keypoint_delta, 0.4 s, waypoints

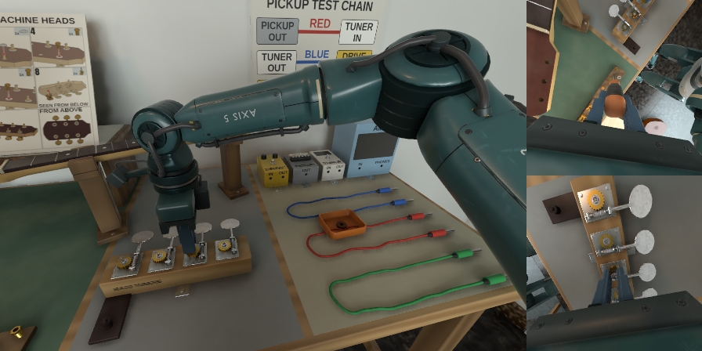R -131 302 296, 0 100 0, -22 0 98, 11. L -420 113 166, 23 97 5, 59 -9 -80, 28. Base. Camera 375, 0 49 87, 100 0 0

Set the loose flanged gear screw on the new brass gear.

R501507500499500505500500496 L500500500483502523517497477 B500500500
